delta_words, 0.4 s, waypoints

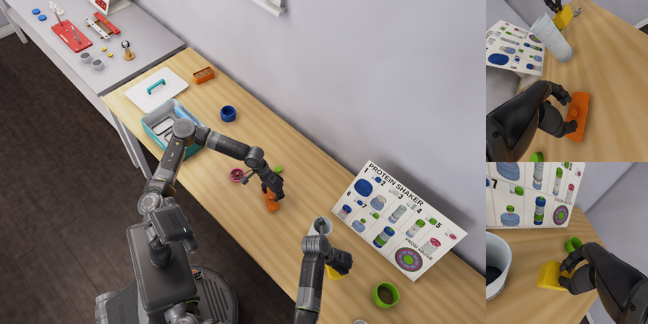R 353 1301 377, 4 100 -1, 99 -4 -15, 9, tips 16 32 124, 24 55 125, 7 58 126, -10 43 56, -22 42 51. L 128 1387 707, 0 100 0, -83 0 56, 40, tips 15 -19 124, 24 -74 125, 7 -75 126, -10 -40 66, -21 -39 59. Base. Camera 1435, 0 84 54, 100 0 0

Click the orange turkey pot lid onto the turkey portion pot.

R left 70 up 32 away 19 tipaway 2 ccw 26 tipright 1 close 9t500511497i499495498m500494497r501499501l500500500 L right 0 tipaway 0 open 1t500500500i500500500l500500500 B500500500
